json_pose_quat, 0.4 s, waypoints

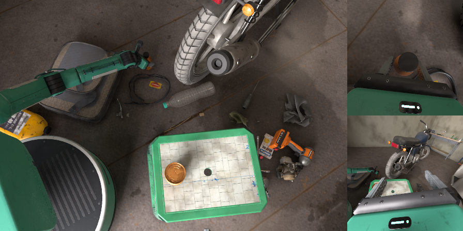R 556 -396 831, 65 72 -25, 75 -55 38, 110. L 756 462 68, 59 18 -79, 30 -95 1, 64. Camera 485 -270 1362, 17 27 -95, 86 -51 1
{"right": {"position": [0.556, -0.396, 0.831], "rotation": [0.130, -0.643, -0.458, -0.600], "gripper": 0.110}, "left": {"position": [0.756, 0.462, 0.068], "rotation": [0.045, -0.935, -0.147, -0.320], "gripper": 0.064}}

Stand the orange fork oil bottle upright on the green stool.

{"right": {"position": [0.555, -0.396, 0.831], "rotation": [0.130, -0.642, -0.459, -0.600]}, "left": {"position": [0.756, 0.463, 0.068], "rotation": [0.046, -0.935, -0.147, -0.321], "gripper": 0.057}}
